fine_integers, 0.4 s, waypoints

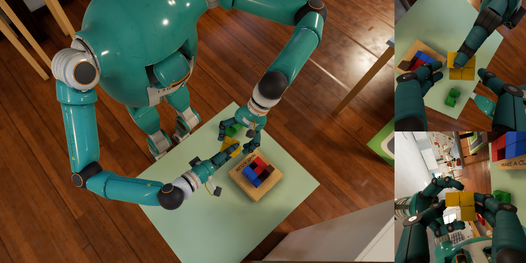R 455 -22 968, -1 98 -20, -20 -19 -96, 44, tips 0 -31 145, 12 30 146, -12 30 147. L 444 2 973, 1 -47 -88, -83 -50 25, 66, tips 0 42 145, 12 -41 147, -12 -41 146. Base. Camera 636 -286 1798, -33 25 -91, 65 76 -2
45548,-2214,96781,-17617,1689,1501,4368,0,-3105,14515,1151,2976,14647,-1151,2971,14656,44434,192,97341,23809,-12666,3276,6612,0,4218,14533,1151,-4102,14664,-1151,-4105,14634,0,0,0

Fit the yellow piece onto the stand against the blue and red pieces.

47837,-2218,95752,-19004,-2727,122,2868,0,-832,13829,1152,1176,14155,-1151,1267,14171,44196,3529,100642,23328,-9888,2528,6645,0,4244,14533,1151,-4142,14666,-1152,-4145,14636,-3,1,0
